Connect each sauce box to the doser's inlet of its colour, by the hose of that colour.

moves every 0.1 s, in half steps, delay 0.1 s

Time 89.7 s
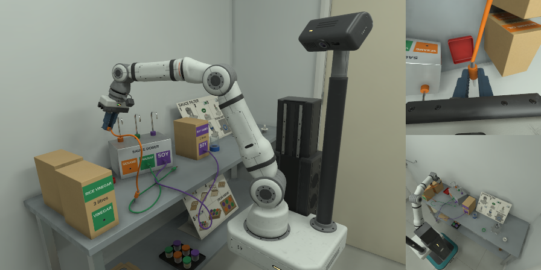C517 R402572512458591501447476419015e513523478

R501564532487466508500
R501562532487466508500
R501562532487466506500
R503568533487468508500
R509572535484474509500
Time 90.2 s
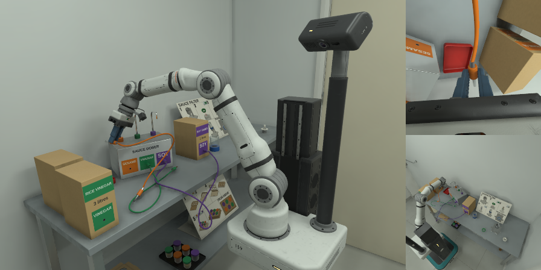C517 R402590521456586475476462410015e509527489

R517568529485494507500
R523562519485516505500
R526546509490530505500
R525534507490536503500
R524528504491536501500
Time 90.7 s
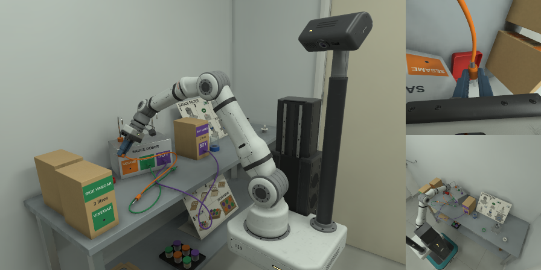C517 R407606527448579468473450418015e508529495

R524528504493536502500
R524530504493536502500
R524530504491536501500
R524530504491536501500
R524530504491538501500
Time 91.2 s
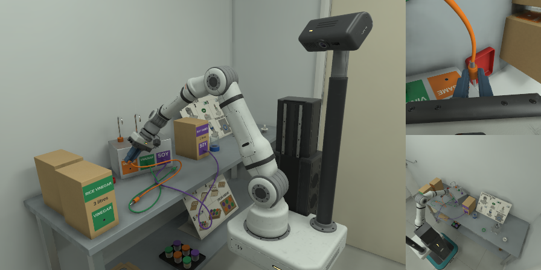C517 R413614528438576482448443436015e515525491

R523532506493536502500
R520538509493534502500
R509544516496524501500
R497546520498512499500
R495532515498504499500
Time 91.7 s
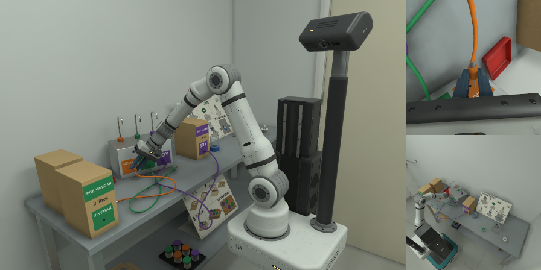C517 R418624531434575495434439456015e517524490

hold
R500500500
hold
hold
hold
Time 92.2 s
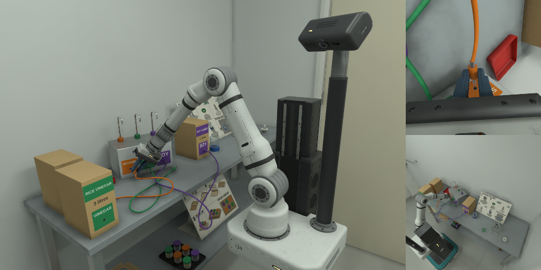C517 R417627532434575495433439457015e514525492

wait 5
R495502507
R491504514498500499500
R488504515
R491500514
R492500512
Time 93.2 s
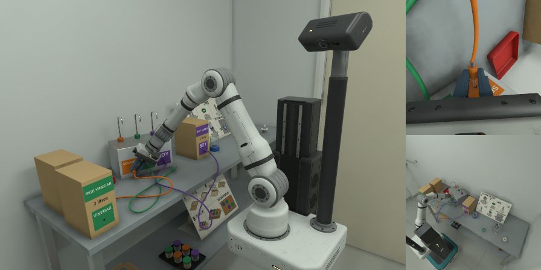C517 R415628535434575495433439458015e513527494

R491500514
R488500521
R487500525
R483500530
R482500532
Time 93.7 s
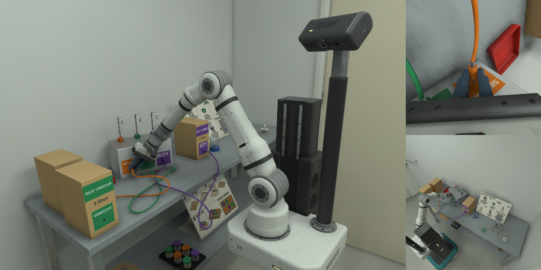C517 R412628539434575494434438458015e510529497

R484500528
hold
hold
hold
hold
hold
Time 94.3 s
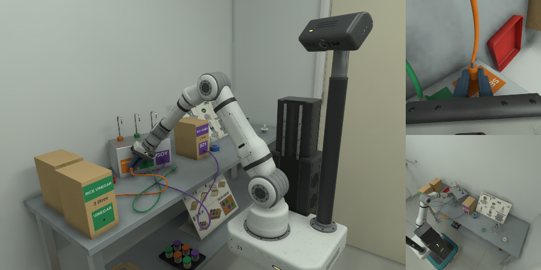C517 R410628543434575496433439458015e509530499

R498500506498500499500
R495500509498502499500
R492500516
R487500525
R487500523
hold
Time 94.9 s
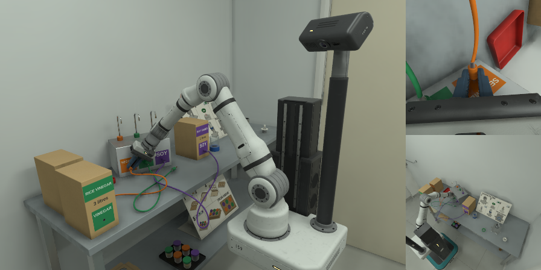C517 R409628545434575497432439459015e508531499

hold
hold
R496502505505498485500
R495502507514498473500
R492502510518496466500
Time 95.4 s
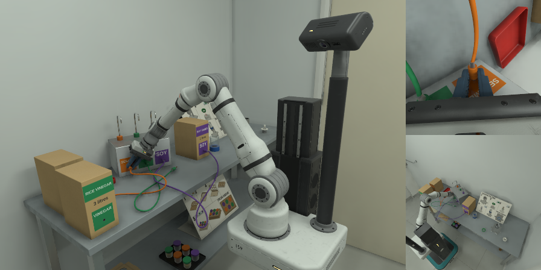C517 R408628545438579500429444458015e507532499

R491502514517496464500
R489500517518496462500
R489500519517496464500
R489500517509494474500
R490500516502494484500
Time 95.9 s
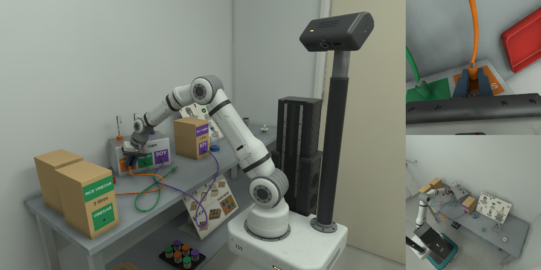C517 R407628547459590516417471451015e502533495

hold
hold
R490502516497494486515
R490502516497494486509
hold
R491500514496494488500
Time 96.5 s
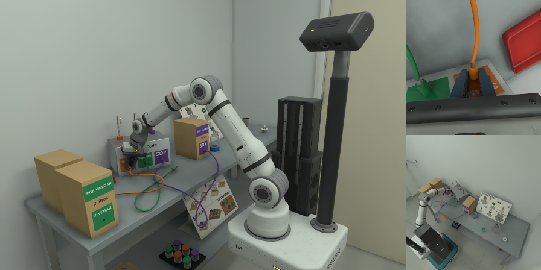C517 R407628547460590517417473451025e501533495

R492502510499496491500
R499502502508500496500
R503504497516504502500
R501504496521506507500
R499504496514504507500
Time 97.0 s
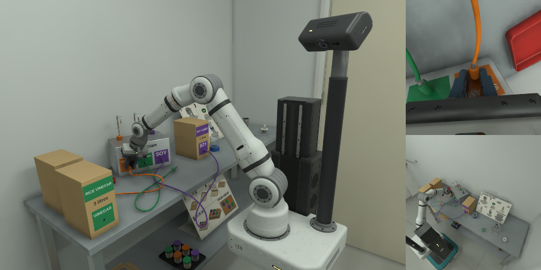C517 R408628547459587528416476451023e502532493

hold
R501500498502500501500
R501498498
hold
hold
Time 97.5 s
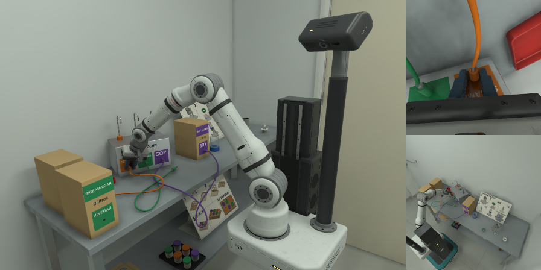C517 R408629547457584533416476451023e503531491

R500500500500500500477
hold
hold
hold
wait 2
R501500503
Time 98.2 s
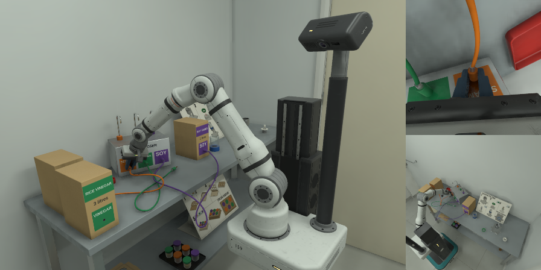C517 R407629547456584533416476451015e503531491

R500500506
R497500509
R495500513
R495500513
R496500511
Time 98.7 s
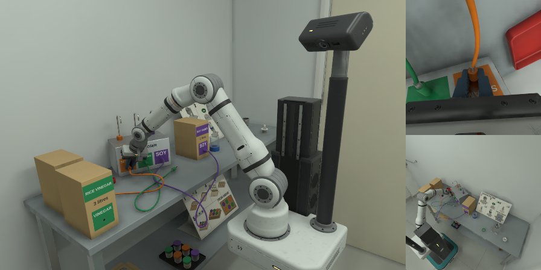C517 R407629547457584532416476451015e502531491

hold
hold
R500500506
R501500503
R502500501
R505500498
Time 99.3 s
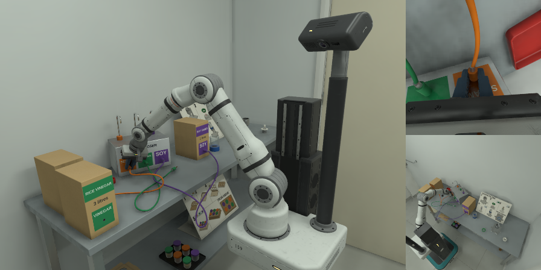C517 R407629547456584532416476451015e502531491

hold
hold
R504500499
R502500501499500497519
hold
hold
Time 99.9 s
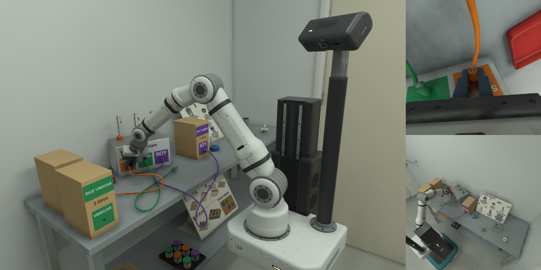C517 R407629547456584533417476451016e503531491

hold
R503496499
R512476491
R522450480500500500540
R520430467501496498540
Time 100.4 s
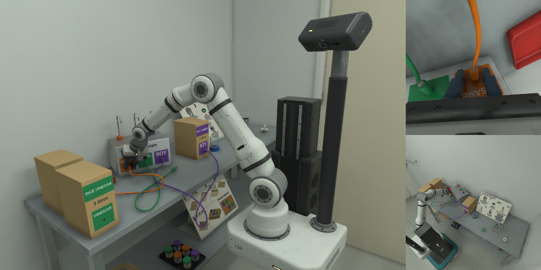C517 R408627547457584532416476451034e504530490

R511424457503492492540
R495420447504486489540
R483418441505482487540
R477420439505482485540
R476422436505480485540
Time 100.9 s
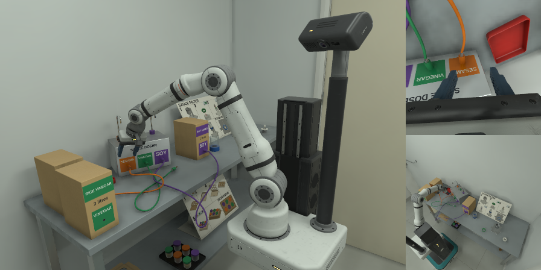C517 R409606534460586531420483442063e513523482

R473424433504480484538
R470430430503482486500
R462444423503484486500
R458452417502484488500
R453466413499488491500
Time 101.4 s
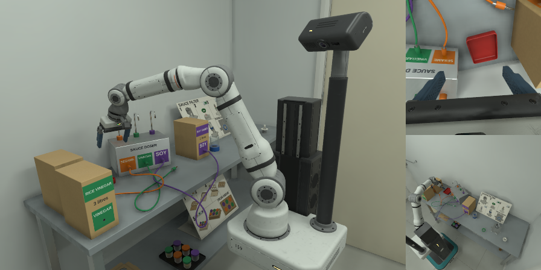C517 R402587515467590528430497429108e510524475

R451480412498490493500
R447492411498492493500
R445498410496492494500
R445502410495492496500
R447504415497494497500
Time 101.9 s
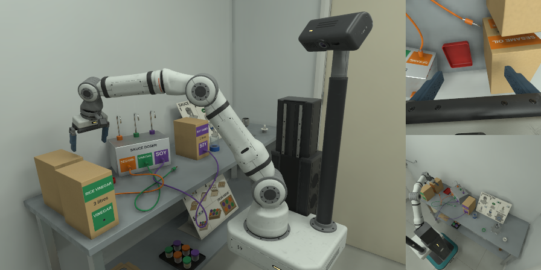C517 R388581491471593524437501422110e497530469

R455504429497496497500
R466504445496496499500
R482502472
R495500490
R500498500500500500500
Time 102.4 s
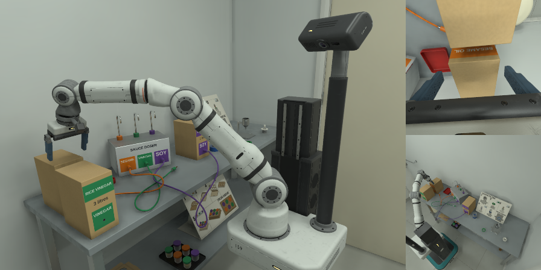C517 R378582474473594521440500420110e486539464

hold
hold
R496520505
R493536508
R491538507
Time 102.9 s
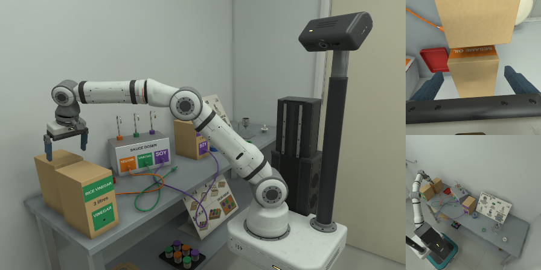C517 R377584474473594521440500420110e486539464

R494528506
R494522504
R494522504
R494526506
R491532507
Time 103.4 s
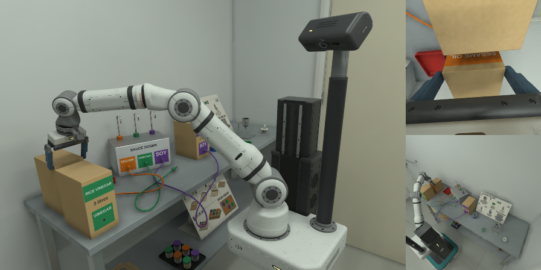C517 R375592476473594521440500420110e484540464

R488538509
R486544510
R488546510
R490540511
R494522506
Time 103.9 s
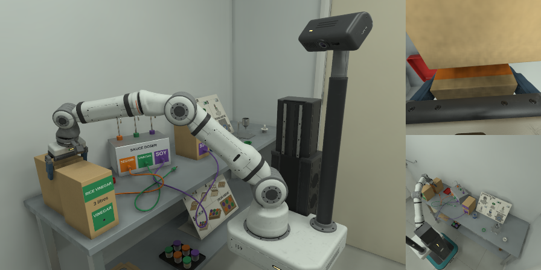C517 R372603478473594521440500420110e481543465

R497508501
hold
hold
R500498500500500500460
R500498500500500500460
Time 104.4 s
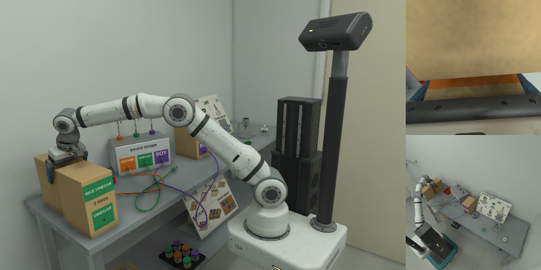C517 R371606479473594521440500420110e480544466

R500500500500500500460
R501500503500500500490
R499500504500500500490
R485500514500500500490
R467500526
R452500538
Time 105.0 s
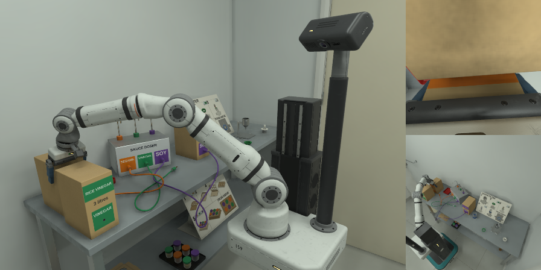C517 R371606479473594520440500420105e479545466

R456500540500496500500
R473500533500490500500
R490500528498484499500
R503500522499482497500
R507500517500482500500
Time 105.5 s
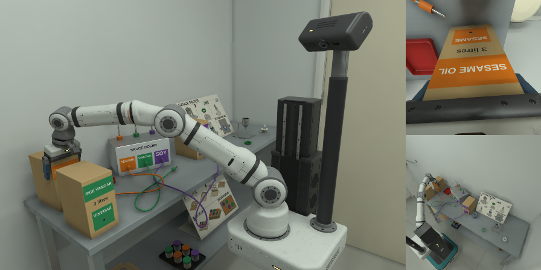C517 R363606487471594519446500416105e472554470

R512500515500480500500
R514500514500480500500
R517500511501480498500
R520500509500480500500
R523500508499478497500
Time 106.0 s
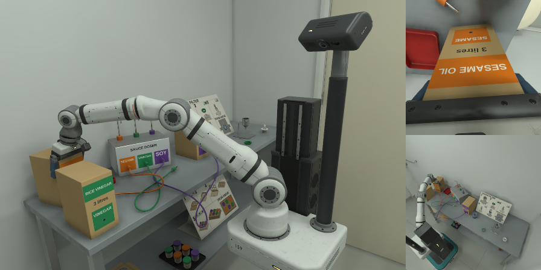C517 R365606491468594514461500408105e477549473

R524500509499480497500
R523500508501482498500
R521500506501484498500
R515500505
hold
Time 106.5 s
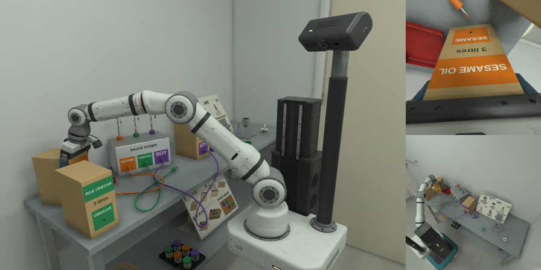C517 R370606493466594508478500402105e482543475

hold
R506500494
R508500488
hold
R503500492500498500514
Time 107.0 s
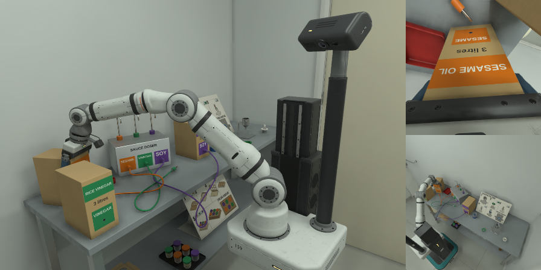C517 R371606492467594508478500402105e483543475

hold
hold
hold
R503494499
R509476499
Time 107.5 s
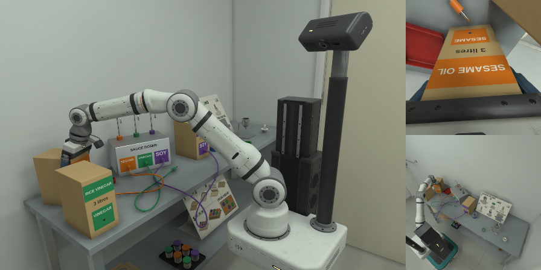C517 R371606492466594507479500402110e483542474

R516454497
R521438495
R524434494
R523434495
R527438497500498500460
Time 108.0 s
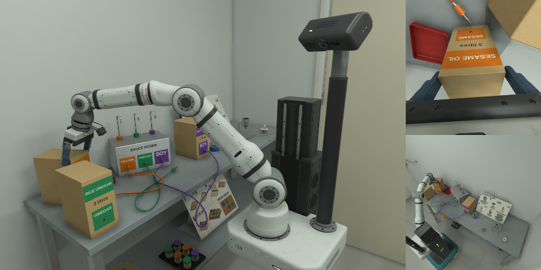C517 R376592490466594507479500402110e487538474

R540460502501490504460
R555486507501482509460
R567510514500476511460
R569532514500470513460
R560554517500470513460
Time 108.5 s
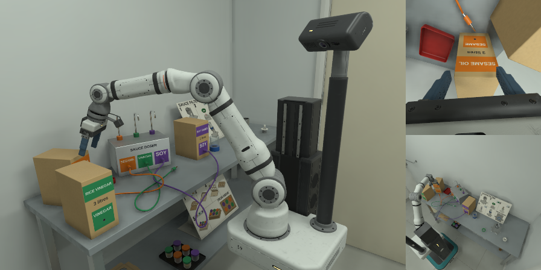C517 R390587492459591502494500400076e502527473

R545572516500470511462
R526588516501474509500
R512594515499476508500
R505596515497478508500
R502592513498480506500
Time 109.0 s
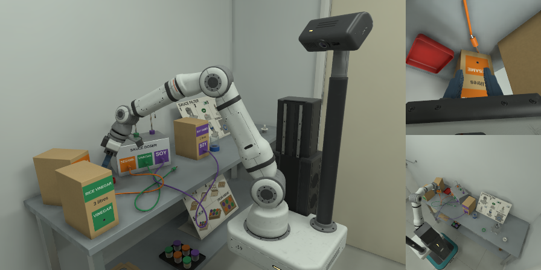C517 R399609496451587490519500402034e511524477

R503576510501484504500
R502558507501488504500
R502530505
R501510503
hold
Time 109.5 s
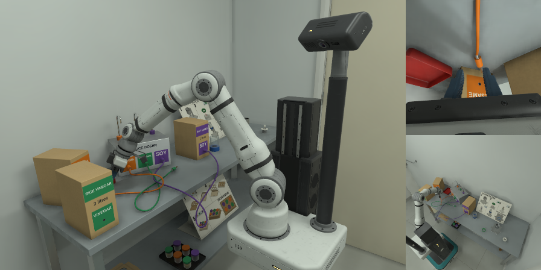C517 R399625499450585484530500405034e504528481

hold
R492512493497494508503
R486528485495490513500
R481542482495488515500
R477544481494488517500
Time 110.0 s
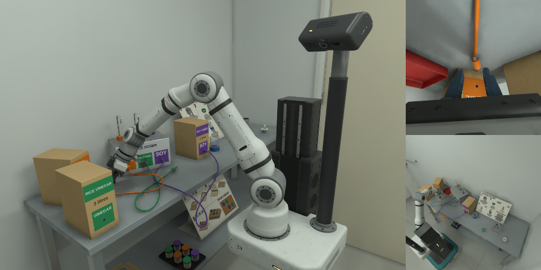C517 R397629496445581480534500406037e503529482

R476540485496492511495
R477532487498496506500
R486518493
hold
R500500500
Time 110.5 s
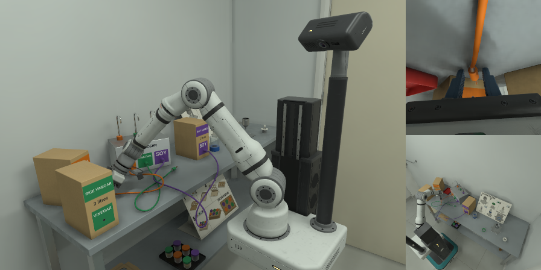C517 R392637493441577475539500408032e495534484

R500500500500500500468
hold
hold
hold
R501496498
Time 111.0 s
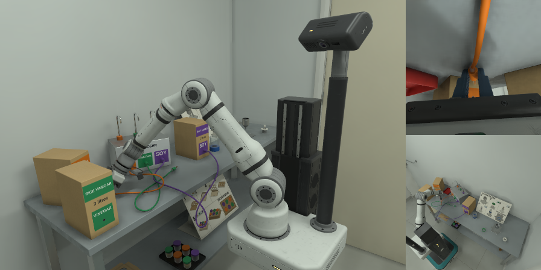C517 R392637493441577475539500408015e495534484

R501476498498502499500
R501458498496506499500
R501466496492510497500
R502484494489514496500
R502496494487516495500
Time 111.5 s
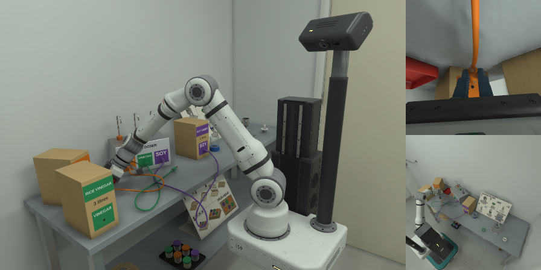C517 R392631492441576475534496406015e498532483

R502496494487518493500
R502496494487518493500
R502498494489516496500
R502498494489516496500
R502498494487518495500
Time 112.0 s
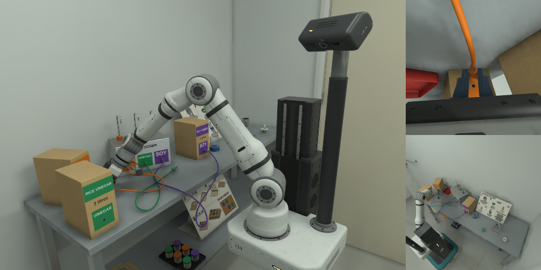C517 R393630491440576476518483403014e499531482

R502498494487518493500
R502496494487516493500
R502496494487516495500
R502498494489516496500
R503498492489516496500
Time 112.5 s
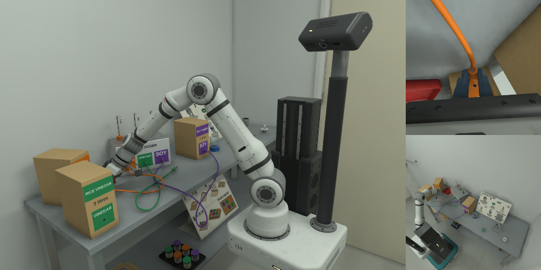C517 R393629489440577476501471404014e500530481

R503498492487518493500
R502498494487518493500
R501498496489516496500
R501498496489516496500
R501498496489514496500
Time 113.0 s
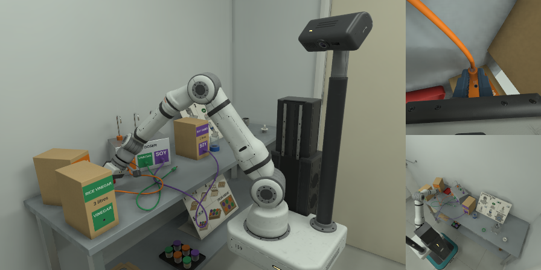C517 R394629488440577477483460410014e501529480

R501498496
R503498499498502499500
hold
R500500500
hold
hold
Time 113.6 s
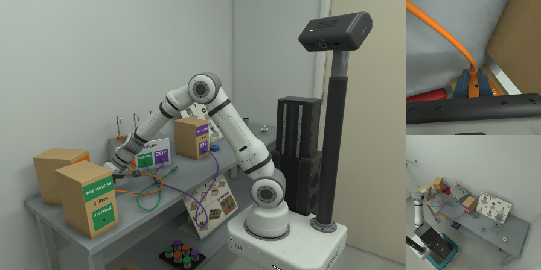C517 R394629487440577477480458412014e501529480

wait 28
R498498499
R489498500499502497500
R481498500499504496500
R478498501
R482500502
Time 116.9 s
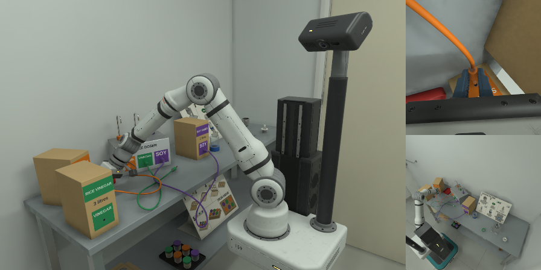C517 R391628487441578477478458412014e500530480

R484500503
R484500503
R477500505
R472500507
R465500509
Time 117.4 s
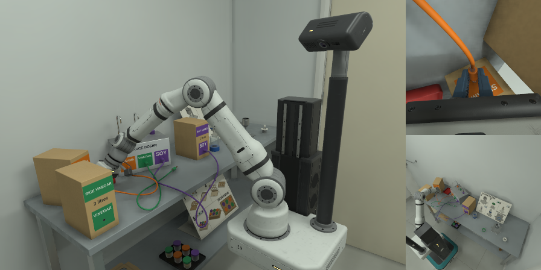C517 R386628488441578477478458412014e496532480

R463500508
R470502506
hold
hold
R493500502
hold
